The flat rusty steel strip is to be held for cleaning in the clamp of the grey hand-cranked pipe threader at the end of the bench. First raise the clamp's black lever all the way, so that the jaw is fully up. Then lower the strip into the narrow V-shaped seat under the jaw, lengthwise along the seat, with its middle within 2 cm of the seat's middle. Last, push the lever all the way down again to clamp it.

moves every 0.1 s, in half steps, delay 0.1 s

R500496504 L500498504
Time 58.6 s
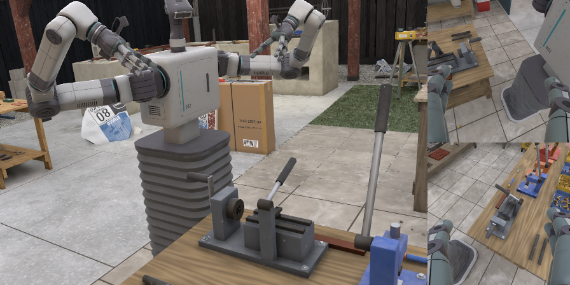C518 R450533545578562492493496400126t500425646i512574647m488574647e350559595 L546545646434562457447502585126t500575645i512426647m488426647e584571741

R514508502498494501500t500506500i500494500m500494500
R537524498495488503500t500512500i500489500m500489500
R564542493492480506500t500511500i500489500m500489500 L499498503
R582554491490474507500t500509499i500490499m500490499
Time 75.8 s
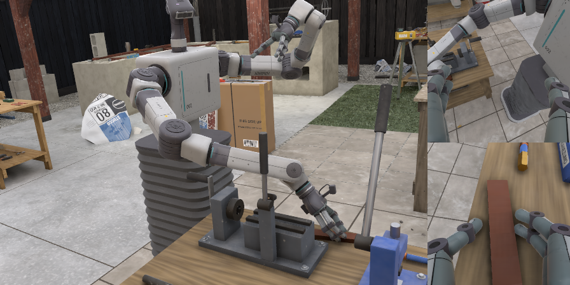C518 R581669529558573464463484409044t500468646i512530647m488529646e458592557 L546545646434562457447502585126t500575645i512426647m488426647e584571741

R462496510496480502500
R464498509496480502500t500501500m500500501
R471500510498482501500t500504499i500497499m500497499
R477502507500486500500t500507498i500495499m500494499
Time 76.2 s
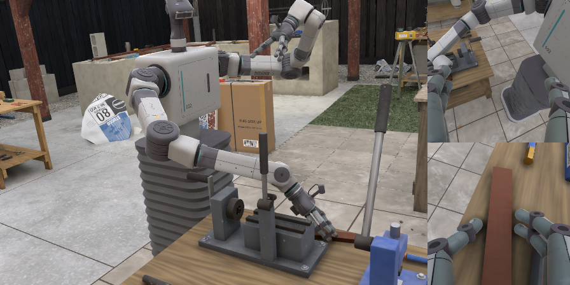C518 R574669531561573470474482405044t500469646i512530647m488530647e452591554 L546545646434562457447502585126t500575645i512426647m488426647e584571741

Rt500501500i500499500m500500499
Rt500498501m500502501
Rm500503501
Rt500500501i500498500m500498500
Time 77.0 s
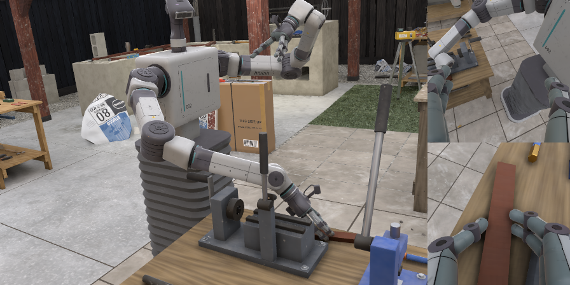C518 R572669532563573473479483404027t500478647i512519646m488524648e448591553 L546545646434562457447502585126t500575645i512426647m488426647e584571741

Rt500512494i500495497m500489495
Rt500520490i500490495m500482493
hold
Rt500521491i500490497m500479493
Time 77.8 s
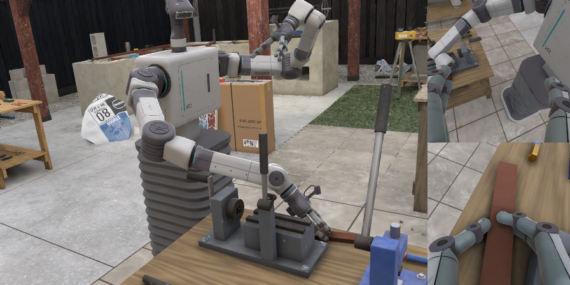C518 R572669532562573472479482404017t500481644i512505641m488525647e448591553 L546545646434562457447502585126t500575645i512426647m488426647e584571741

R496454500t500517494i500502501m500478493
R492434502502502499500t500512496i500504502m500478493
R479426502502504499500t500513495i500503501m500475491
R462422501500506500500t500516493i500499500m500474491
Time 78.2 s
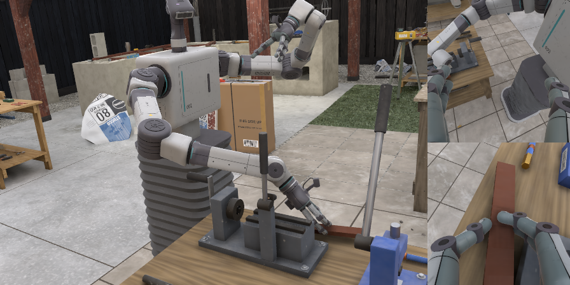C518 R570660531562574472477483404018t500481645i512508642m488526648e444587551 L546545646434562457447502585126t500575645i512426647m488426647e584571741

R447416497500510500500t500518492i500497499m500474490
R436416496500512500500t500520492i500495499m500472490
R432420493500514500500
R425428488499516498500i500498499
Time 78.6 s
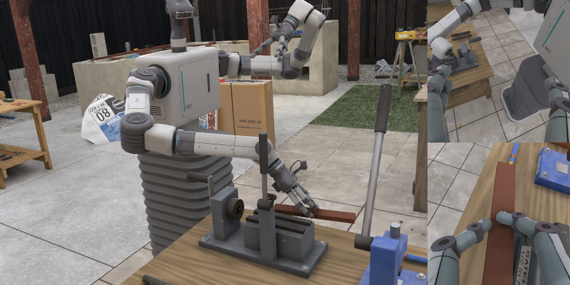C518 R558643530559573467470482406015t500482645i512504641m488526648e431579547 L546545646434562457447502585126t500575645i512426647m488426647e584571741

R421446485498516496500
R420466477497516495500t500518493i500501500
R429484473498512496500t500517493m500474491
R443494475499508498500t500516493i500502501m500473490
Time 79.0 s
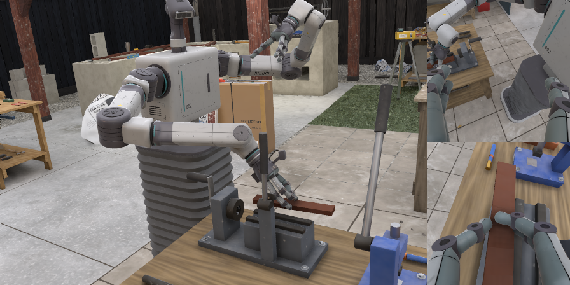C518 R542637525558571460459483410015t500482645i512503641m488526648e416574547 L546545646434562457447502585126t500575645i512426647m488426647e584571741

R463496483
R481496494t500516494
R493494499
hold
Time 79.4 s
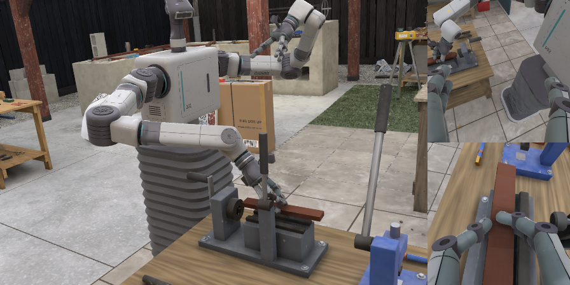C518 R537637522557571459458483411016t500482645i512505641m488526648e412573547 L546545646434562457447502585126t500575645i512426647m488426647e584571741

hold
Rt500516494i500501501m500475491
Rt500515494
R500492504
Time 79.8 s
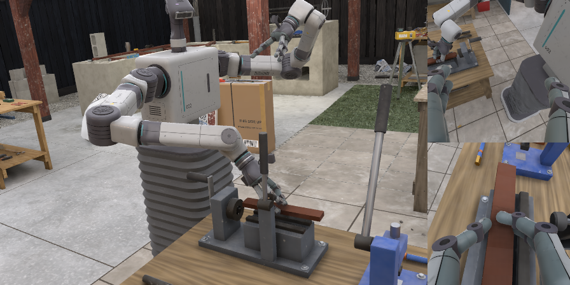C518 R537637522557571459458483411017t500481645i512505642m488526648e412573547 L546545646434562457447502585126t500575645i512426647m488426647e584571741

R501492506i500501500
hold
hold
hold
R487502495500502500500
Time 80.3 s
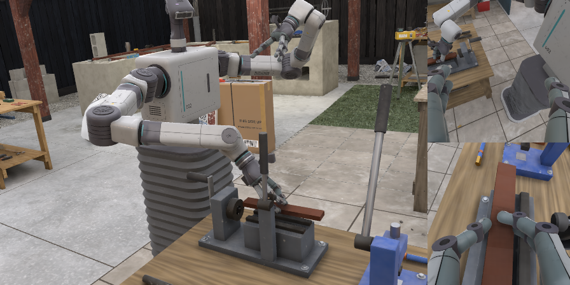C518 R537637522557571459458483411017t500481645i512506642m488526648e412573547 L546545646434562457447502585126t500575645i512426647m488426647e584571741

R475512490501502502500
R472514494
R479508502
R485504510500502500500
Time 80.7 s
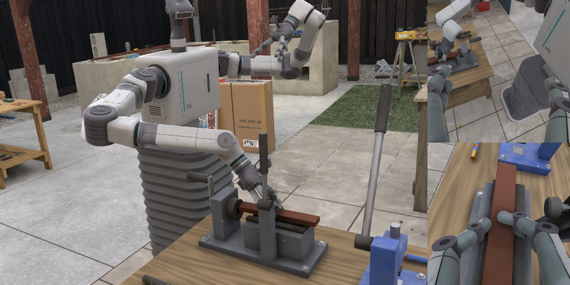C518 R533640520556572459457483411017t500481645i512506642m488526648e409573548 L546545646434562457447502585126t500575645i512426647m488426647e584571741

R487500511
R491498509
hold
R493498508
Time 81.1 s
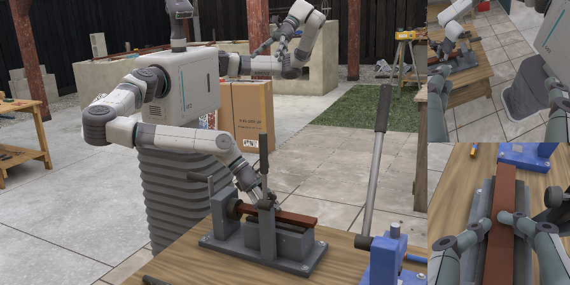C518 R532641521556571459457483412017t500482645i512506642m488526648e408573548 L546545646434562457447502585126t500575645i512426647m488426647e584571741

hold
R493500508t500511496m500480494
Rt500504499m500493498
R493498508t500499500m500501500
Rt500499500i500502500m500501500
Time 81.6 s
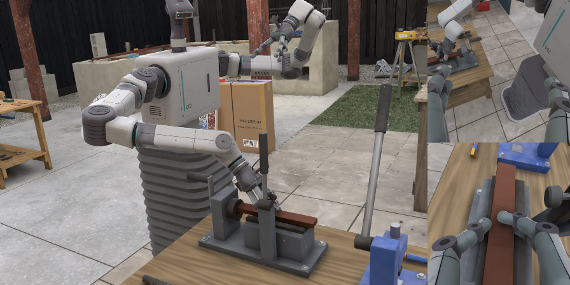C518 R532641521556571459457483412018t500481646i512506642m488527648e408573548 L546545646434562457447502585126t500575645i512426647m488426647e584571741

R496496504t500498500m500501500
Rt500497500i500504501m500501500
R501496502t500492500i500515503m500505499
R501496502t500489500i500520504m500507499
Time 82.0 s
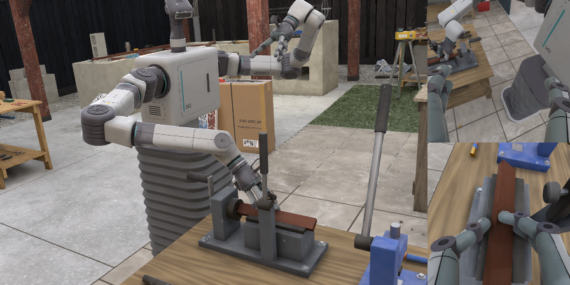C518 R531641521556572459457483412023t500478646i512509643m488529648e408573548 L546545646434562457447502585126t500575645i512426647m488426647e584571741

R497492504i500518503m500504499
R487480513i500512502m500500499
R475466521498498501500m500497499
R467454519494494505500t500494500i500508501m500503500
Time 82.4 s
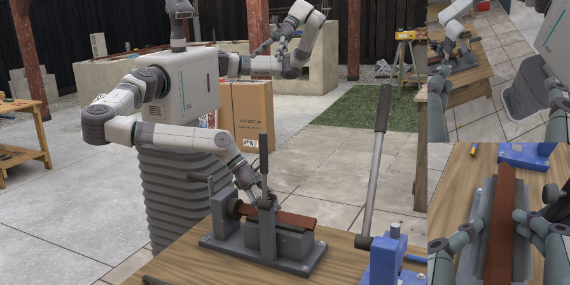C518 R530638523556572459457483412045t500469646i512529646m488533647e405571549 L546545646434562457447502585126t500575645i512426647m488426647e584571741

R462450510487488509500t500489500i500512500m500509500
R459448498482484513500t500484500i500516500m500515500
R458446487478480518500t500482500i500519500m500518500
R458444478476478519500t500482500i500519500m500519500
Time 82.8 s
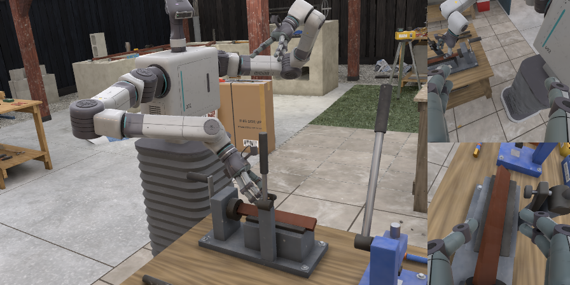C518 R522629523554572456466471410069t500456646i512542647m488542647e397566551 L546545646434562457447502585126t500575645i512426647m488426647e584571741

R457444472476476519500t500483500i500519500m500519500
R463444460476476519500t500485500i500517499m500517499
R467442447476476519500t500489499
R481444438474478520500t500492499
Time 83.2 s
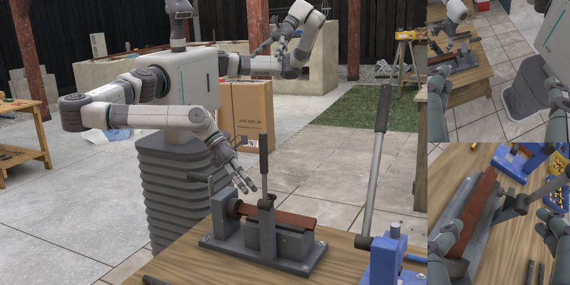C518 R514617516553571453487452413112t500435646i512564647m488565647e390562554 L546545646434562457447502585126t500575645i512426647m488426647e584571741

R497450439474478520500i500502500
R515456450476476519500t500498500
R524460459476476519500
R528466471477480516500t500501500
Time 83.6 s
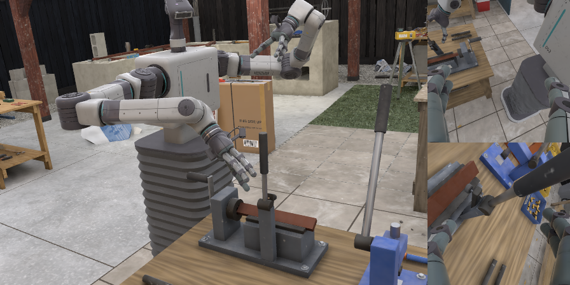C518 R514608503551569449509437423121t500430645i512568647m488568646e393562552 L546545646434562457447502585126t500575645i512426647m488426647e584571741

R529470477478482515500
R524478486484486512500
R515482490488490508500
R507488496493494504500
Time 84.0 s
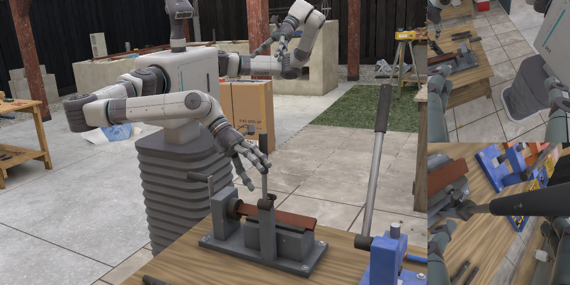C518 R520603498551568446524429434120t500431645i512568647m488568646e398563550 L546545646434562457447502585126t500575645i512426647m488426647e584571741

hold
hold
hold
R505496511494494501500
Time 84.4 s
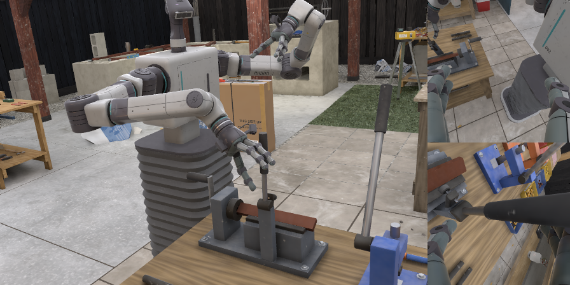C518 R520603498551567446526428436120t500431645i512568647m488568646e398563550 L546545646434562457447502585126t500575645i512426647m488426647e584571741

R514496520488488504500
R520498528483480506500
R524498531480476505500e505496497
R528498535479472506500
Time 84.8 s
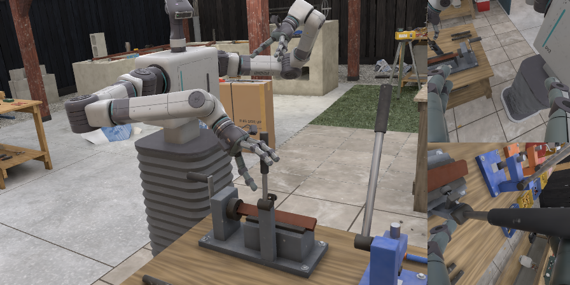C518 R523603501556563446535423447120t500431645i512569646m488568646e398563550 L545545645434562457447502585126t500575645i512426647m488426647e584571741

R529498532477472507500
R529500528475472508500
R531502527475470508500
R532504524477470507500
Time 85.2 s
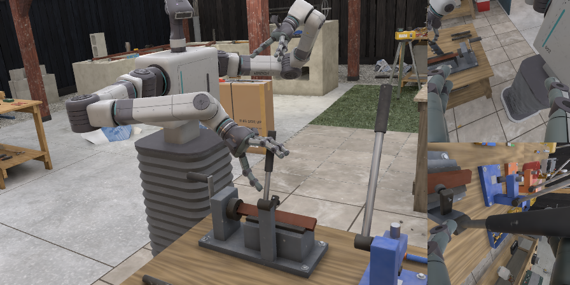C518 R529603506564557448548418468120t500431645i512568647m488568646e399563550 L546545646434562457447502585126t500575645i512426647m488426647e584572741

R533508522477472507500
R532510520477474507500
R533510522477472507500
R532510520479474506500
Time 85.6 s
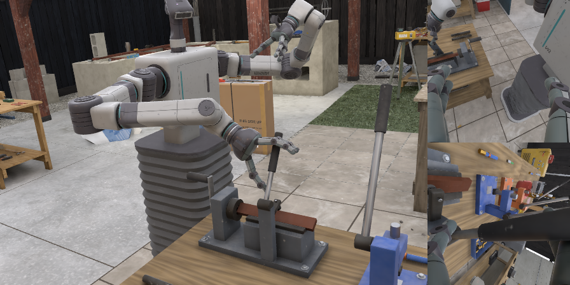C518 R536605510572552453555417492120t500431645i512568647m488568646e401565549 L546545646434562457447502585126t500575645i512426647m488426647e584571741

R530510516481478507500
R522508514485484505500
R517506512487488504500
R511508513481494512500
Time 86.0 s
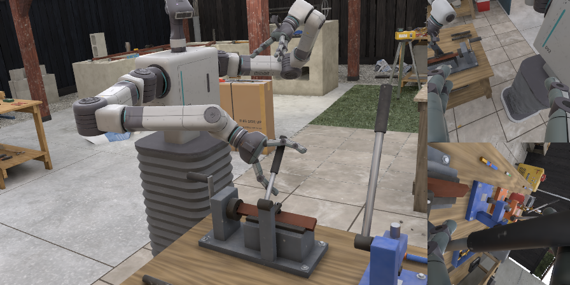C518 R541607512576550457558419508120t500431645i512568647m488568646e404566548 L546545646434562457447502585126t500575645i512426647m488426647e584571741

R509510513473498518500
R507510514469502520500
R506508513469502520500
R508512516469500522500
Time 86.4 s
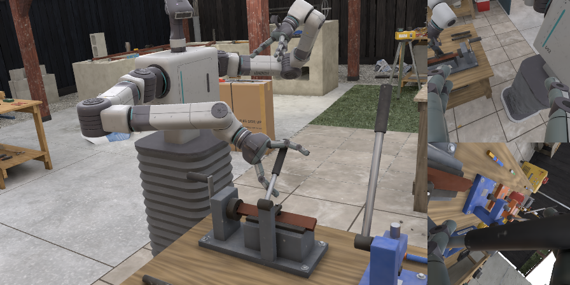C518 R542609513570550450566428520123t500429645i512570646m488568646e408567547 L545545645434562457447502585126t500575645i512426647m488426647e584571741

R512516519465500524500t500502501i500497501
R512522521461498524500 L504498507
R516526523457498526500t500503501i500495502
R518532527452498530500i500494502
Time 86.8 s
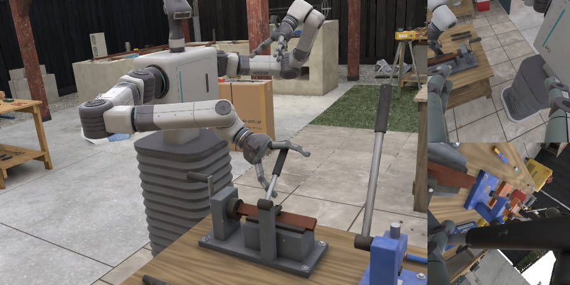C518 R542610513568550447569431523123t500429645i512571645m488568646e410567547 L545545645435562457447502585126t500575645i512426647m488426647e584572741

R519536529448496535500i500493502
R520542531447496537500t500505502i500493503
R520546531444496541500i500493503
R520552532444496545500t500507502
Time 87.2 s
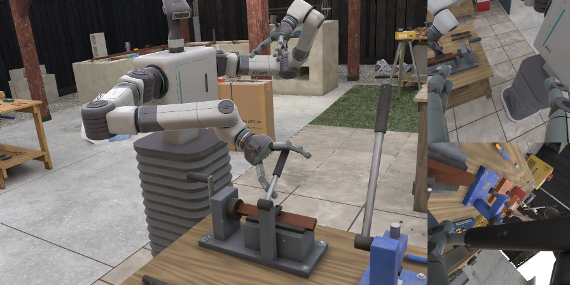C518 R543611514567547443570433526125t500426644i512570645m488568646e412568547 L545545646435562457447502584126t500575645i512426647m488426647e584572741

R521558534445494547500t500509503i500493503 L508500503
R522568536447492546500t500510503i500492503
R521576539t500511503i500491504
R521578539i500489504
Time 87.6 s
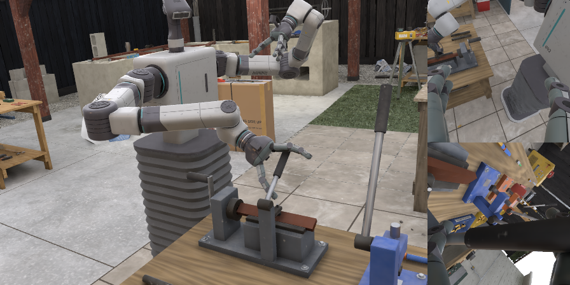C518 R543611514566545440571435528126t500426644i512572645m488568646e413569547 L545545647435562457447502585126t500575645i512426647m488426647e584572741

R520576537t500513504i500489505
R519574535i500488505
Rt500515505i500488505
R508502498500500500500t500516505i500487504
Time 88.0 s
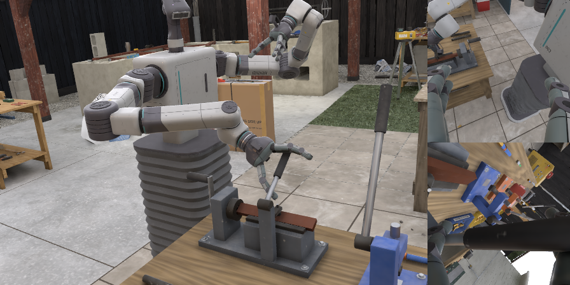C518 R544612515566545440571436530126t500426643i512571646m488568646e414569546 L544545646435563457447502585126t500575645i512426647m488426647e584572741

Rt500518505i500486504
R516524510t500519506i500488504
Rt500515504i500493502
R516522514i500495502 L504500503
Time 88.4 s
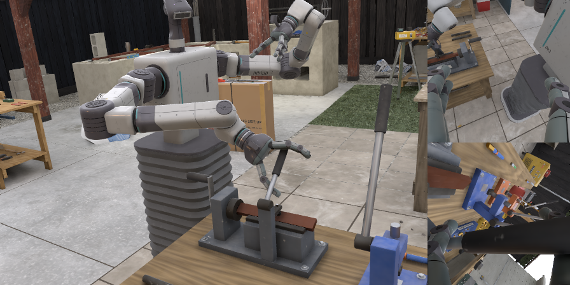C518 R543610513569548446566427519117t500432646i512564648m488568646e410568547 L545545646435562457447502584126t500575645i512426647m488426647e584572741

hold
R517524516462496523500t500512503i500495501 L504500504
R519530520455496531500i500495501
R519534524448496535500i500495502
